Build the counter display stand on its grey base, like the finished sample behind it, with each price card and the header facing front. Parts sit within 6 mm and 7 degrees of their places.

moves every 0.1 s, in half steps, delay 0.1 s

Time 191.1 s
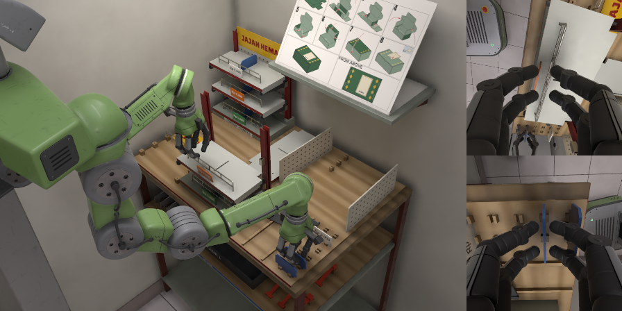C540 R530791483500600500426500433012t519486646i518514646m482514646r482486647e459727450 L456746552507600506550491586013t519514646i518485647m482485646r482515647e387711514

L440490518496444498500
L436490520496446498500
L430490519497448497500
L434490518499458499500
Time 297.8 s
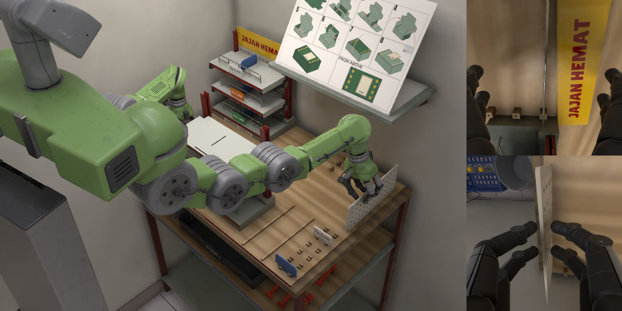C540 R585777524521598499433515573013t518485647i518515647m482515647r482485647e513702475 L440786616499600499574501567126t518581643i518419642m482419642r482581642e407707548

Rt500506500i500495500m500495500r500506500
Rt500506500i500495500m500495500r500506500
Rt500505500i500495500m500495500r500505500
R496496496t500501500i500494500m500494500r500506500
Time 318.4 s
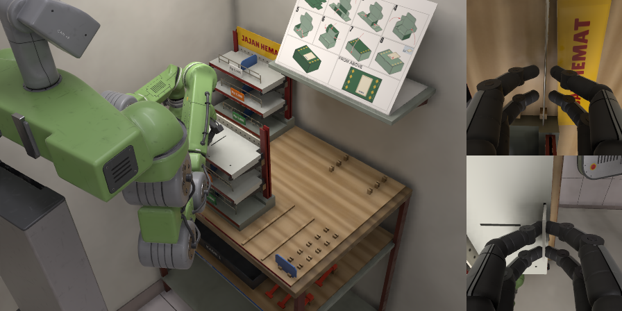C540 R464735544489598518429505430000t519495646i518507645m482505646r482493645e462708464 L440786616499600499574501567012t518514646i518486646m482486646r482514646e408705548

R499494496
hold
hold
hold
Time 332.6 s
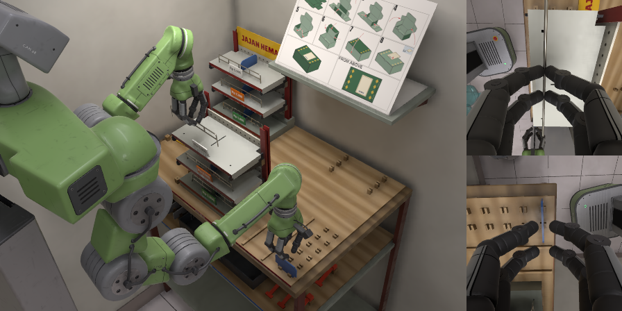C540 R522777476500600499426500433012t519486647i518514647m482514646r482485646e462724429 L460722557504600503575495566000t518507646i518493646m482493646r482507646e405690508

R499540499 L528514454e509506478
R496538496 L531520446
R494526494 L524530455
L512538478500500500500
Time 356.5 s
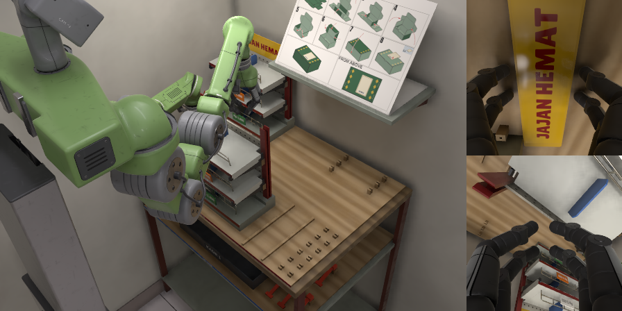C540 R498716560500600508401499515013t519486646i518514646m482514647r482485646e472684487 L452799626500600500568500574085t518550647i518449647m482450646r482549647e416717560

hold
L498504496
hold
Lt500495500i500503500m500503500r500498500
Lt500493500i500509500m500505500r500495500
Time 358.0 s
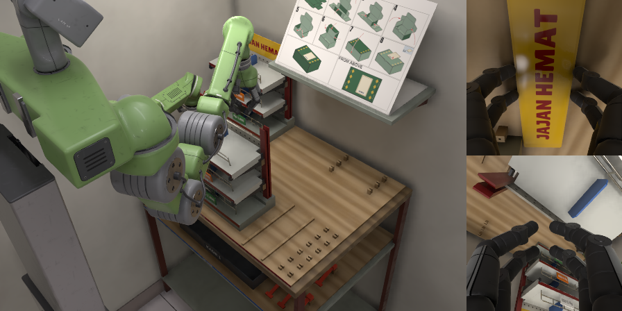C540 R498716560500600508401499515013t519486646i518514646m482514647r482485646e472684487 L452799626500600500568500574068t518542647i518458646m482458646r482543646e416717560

Lt500495500r500494500
Lm500507500
hold
Lt500494499i500509499m500508499r500492499
L499502494
L501500496
Lt500493499i500511499m500511499r500489499
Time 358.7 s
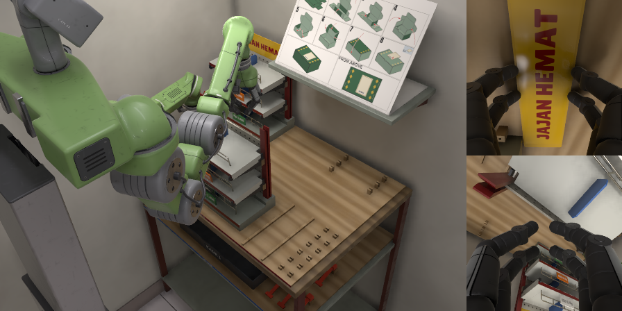C540 R498716560500600508401499515013t519486646i518514646m482514647r482485646e473684487 L452799626500600501568500574058t518537646i518463646m482463646r482538646e416717560

Lt500494500i500511499m500511499
hold
L498502496t500496500
Lm500510499r500490499
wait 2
L499500497
L501498496500498500500
L505496489500488500500
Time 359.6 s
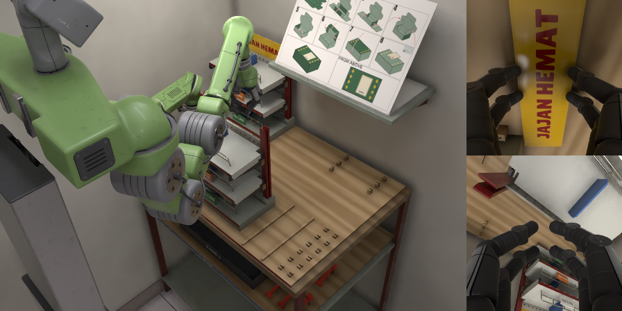C540 R498716560500600508401499515013t519486646i518514646m482514647r482485646e473684487 L452799626500600500567500574055t518536646i518464646m482464646r482538646e416717560

L511496481500478500500
L513498475500472500500
L512498472500470500500
L505498472500466500500
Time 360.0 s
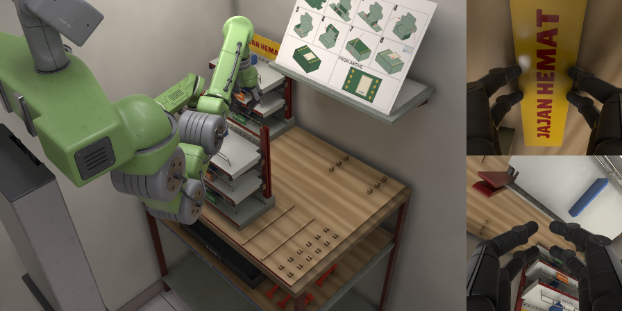C540 R498716560500600508401499515013t519486646i518514646m482514647r482485646e472684487 L455799622500600500553500585055t518536646i518464646m482464646r482539646e416720557

L499498473500462500500
L493498475500464500500
L489498480500470500500
L490498486500482500500
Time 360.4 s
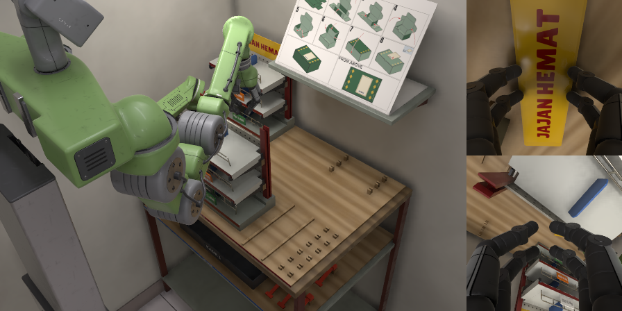C540 R498716560500600508401499515013t519486646i518514646m482514647r482485646e472684487 L454799618500600500531500595055t518536646i518464646m482464646r482539646e414723552

hold
hold
hold
L490498490500488500500
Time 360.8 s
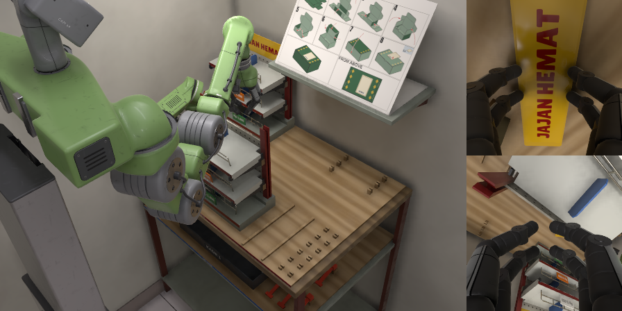C540 R498716560500600508401499515013t519486646i518514646m482514647r482485646e472684487 L453799617500600500528500596055t518536646i518464646m482464646r482539646e414724551

L477498484500474500500
L466498482500468500500
L464498482500468500500
L464498482500468500500
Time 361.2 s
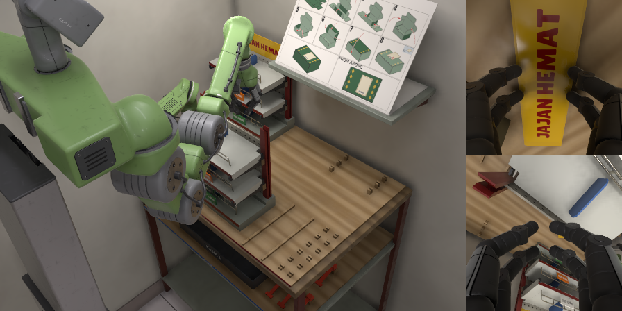C540 R498716560500600508401499515013t519486646i518514646m482514647r482485646e472684487 L448799614500600500508500600055t518536646i518464646m482464646r482539646e409728547

L464498482500468500500
L464498482500470500500
L466498482500470500500
L468498480500468500500
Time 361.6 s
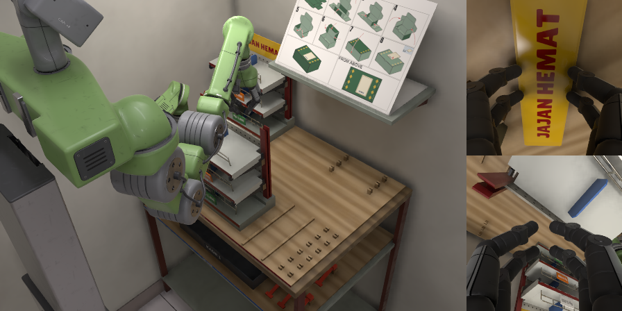C540 R498716560500600508401499515013t519486646i518514646m482514647r482485646e473684487 L440799611500600500483500598055t518536646i518465646m482464646r482539646e405731542

L467498477500466500500
L467498477500466500500
L468498476500464500500
L469498474500462500500
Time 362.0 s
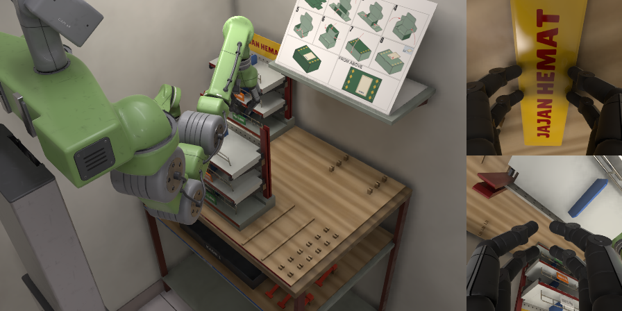C540 R498716560500600508401499515013t519486646i518514646m482514647r482485646e473684487 L433799606500600500458500591055t518536646i518465646m482464646r482539646e400734537

L472500471500462500500
L473498472500462500500
L473498472500462500500
L472498474500464500500
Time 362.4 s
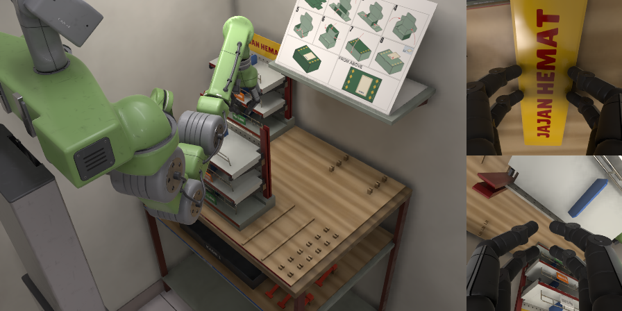C540 R498716560500600508401499515013t519486646i518514646m482514647r482485646e473684487 L428799602500600500437500578055t518536646i518465646m482464646r482539646e397737530

L474498477500470500500
L485500487500482500500
L495500494
hold
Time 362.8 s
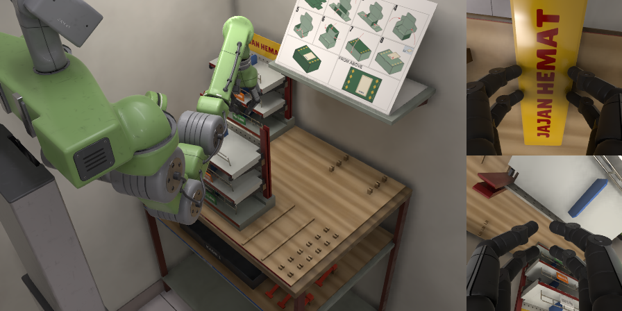C540 R498716560500600508401499515013t519486646i518514646m482514647r482485646e473684488 L424799599500600500427500568055t518536646i518465646m482464646r482539646e395738527

hold
L499498497500500500500
L499496497t500498500i500505500m500505500r500493500
Lt500504500i500497500m500497500r500500501
L499494497t500507500i500492500m500492500r500505500
L497480493t500508500i500491500m500491500r500506500
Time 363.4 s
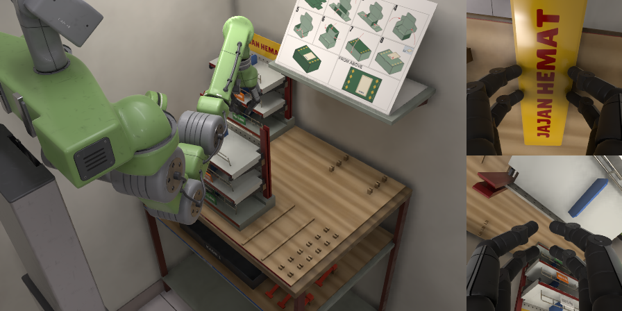C540 R498716560500600508401499515013t519486646i518514646m482514647r482485646e473684487 L424798599500600500427500568060t518539647i518463646m482462646r482539647e395738527

L494464491
L492456490i500497500m500497500r500502500
L491460489
L494476491
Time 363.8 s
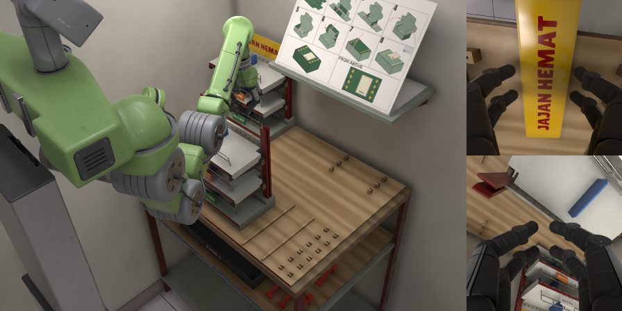C540 R498716560500600508401499515013t519486646i518514646m482514647r482485646e473684487 L423792598500600501427500568072t518544647i518456646m482456646r482544647e394736526

L498490496
hold
hold
L490496493501494516500t500497500i500503500m500503500r500497500
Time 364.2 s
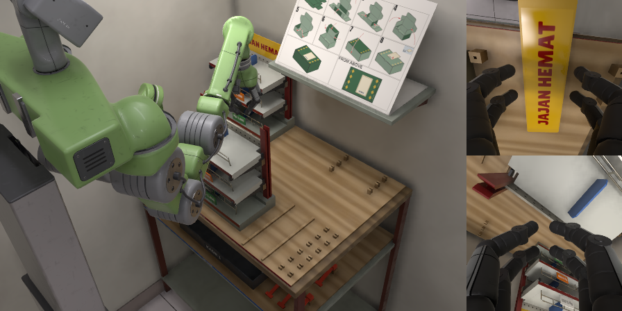C540 R498716560500600508401499515013t519486646i518514646m482514647r482485646e473684488 L423790597500600500427500568072t518544647i518456646m482456646r482544647e394736526

L475492487505488532500t500491500i500509500m500509500r500492500
L444482476502486540500t500488500i500512500m500512500r500488500
L413474467496488541500t500488500i500512500m500512500r500488500
L393468461492492543500t500488500i500512500m500512500r500488500
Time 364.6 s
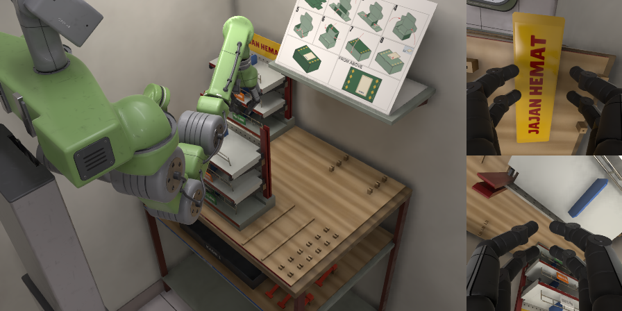C540 R498716560500600508401499515013t519486646i518514646m482514647r482485646e473684487 L414788595479598501424483562054t518534647i518465647m482465647r482535647e394734524

L386466461488496545500t500488500i500512500m500512500r500488500
L389466460487498551500t500488500i500512500m500512500r500488500
L395468462488502557500t500498499i500503499m500503499r500497499
L407470465489506563500t500494499i500508498m500508498r500491498
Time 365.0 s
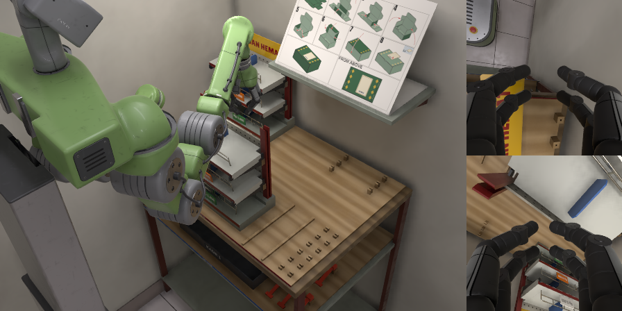C540 R497716560500600508401499515013t519486646i518514646m482514647r482485646e473684488 L391781587449586493431464562026t518520647i518478647m482478647r482522647e392729520

L418472468489508565500t500497500i500504500m500504500r500496500
L432474472490508564500t500498500i500503500m500503500r500496500
L439476475490510564500t500495498i500507498m500507498r500493498
L447478478489514563500t501500500i500499500m500499500r500500501
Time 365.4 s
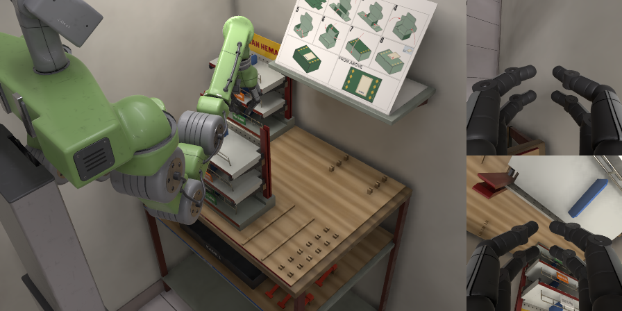C540 R498716560500600508401499515013t519486646i518514646m482514647r482485646e473684488 L372774581414550492459441570018t518517646i518483645m482483646r482516646e392727518

L453480480489514563500t500497499i500504499m500504499r500496499
L461482483489516563500t500502502i500498502m500498502r500503502
L467482485488516560500t500499500i500502500m500502500r500497499
L473482486486518559500t500502501i500498501m500498501r500502501e505504506
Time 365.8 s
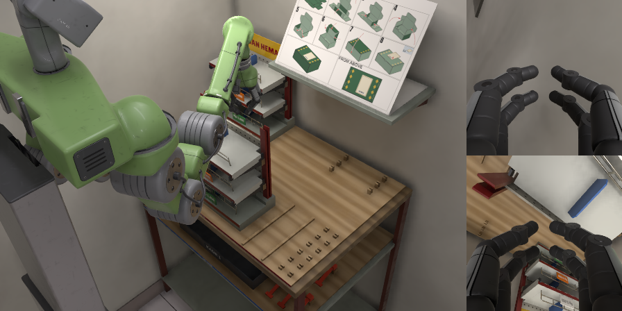C540 R498716560500600508401499515013t519486646i518514646m482514647r482485646e473684488 L364769578401513499491437577015t518516646i518485646m482484646r482515646e392728517

L477482487486520559500
L482482488486522559500i500498501
L485484490485522557500
L490482493485522557500r500501500e489530485
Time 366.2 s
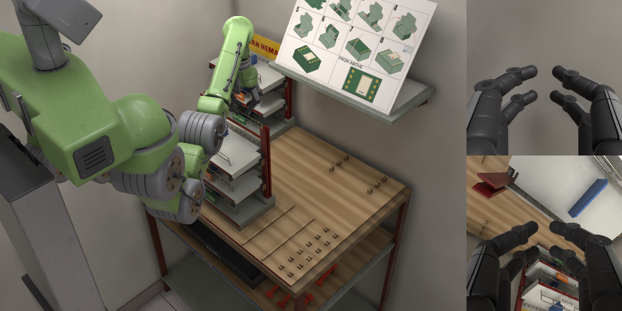C540 R498717560500600508401499515013t519486646i518514646m482514647r482485646e473684487 L360764576405473513526448581018t519517646i518483646m482483646r482516647e392730517

L495482494485522557500
L499480494485524557500
L502478497483526556500
L507482500483526556500
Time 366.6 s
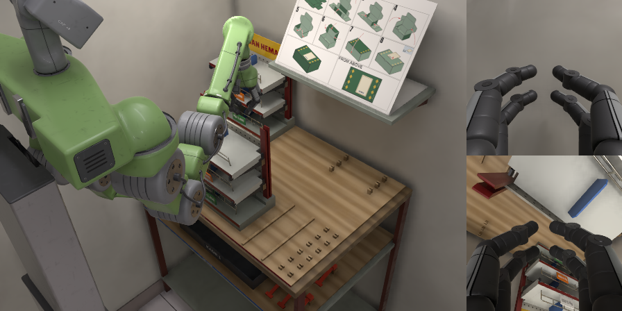C540 R498716560500600508401499515013t519486646i518514646m482514647r482485646e473684488 L359760576427440533556475579018t519517646i518483647m482483646r482517647e388735513

L513482502484526555500
L518482505484526555500
L522484508484526555500
L524488511485526553500
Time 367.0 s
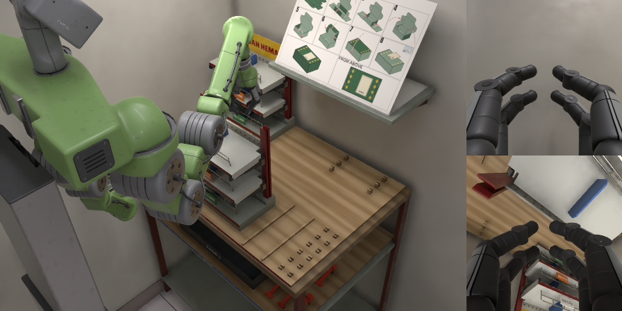C540 R498716560500600508401499515013t519486646i518514646m482514647r482485646e473684488 L364756579466422553573513567018t519517646i518483647m482483646r482517647e386737508

L527490514487524551500
L529496518487520551500
L529506522488518553500
L529522525489516555500
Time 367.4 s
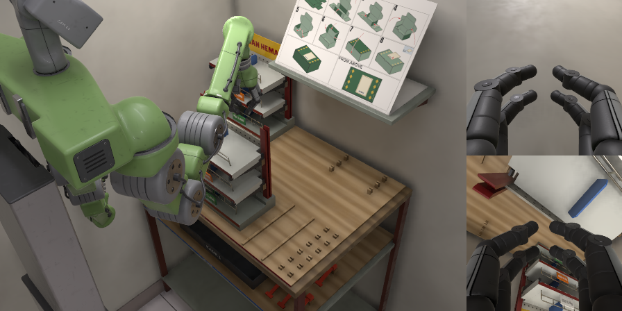C540 R498716560500600508401499515013t519486646i518514646m482514647r482485646e473684488 L371755583504422563571546553018t519517646i518483647m482483646r482517647e386739506

L533540523488512557500
L538566512486506559500
L544586499485504560500
L550598481481504555500
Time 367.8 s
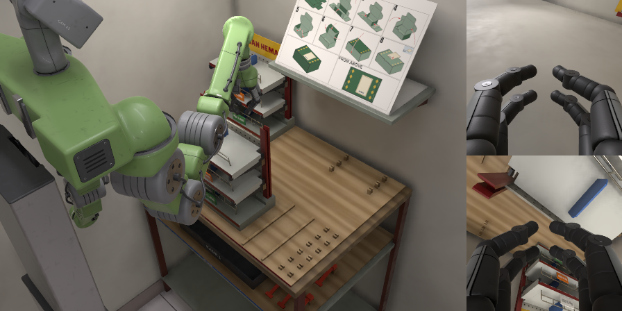C540 R498716560500600508401499515013t519486646i518514646m482514647r482485646e473684488 L378766586533435568552573545018t519517646i518483647m482483646r482517647e383744509

L554600464477506552500
L555596455469510549500
L554588457464514548500
L552578460459516545500
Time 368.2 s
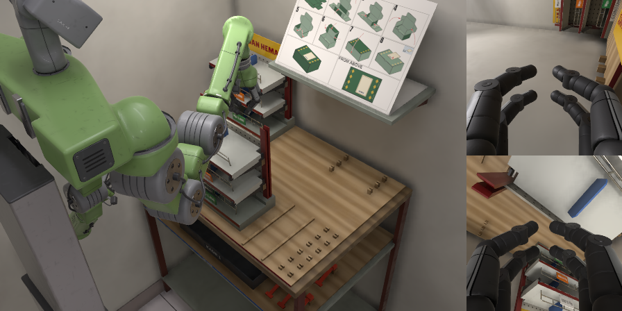C540 R498716560500600508401499515013t519486646i518514646m482514647r482485646e473684488 L391790579558469575519595524018t519517646i518483647m482483646r482517647e388745505

L549566468458514539500
L545550485469510527500
L539532500483508515500
L524514504491504506500
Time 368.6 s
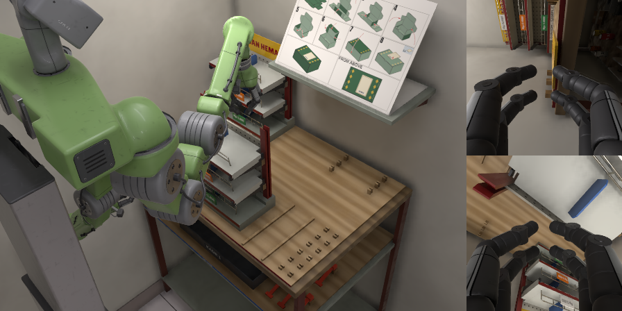C540 R498716559500600508401499515013t519486646i518514646m482514647r482485646e473684488 L401802576568499573500600502018t519517646i518483647m482483646r482517647e395742498

L509504501
hold
hold
L508498506
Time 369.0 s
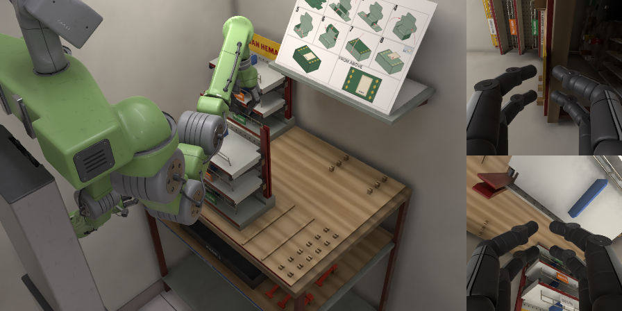C540 R498716560500600508401499515013t519486646i518514646m482514647r482485646e473684488 L402803576568501573499600500018t519517646i518483647m482483646r482517647e395742498

L516498516
L518498520501502498500
R499498497 L515498517
L508498510
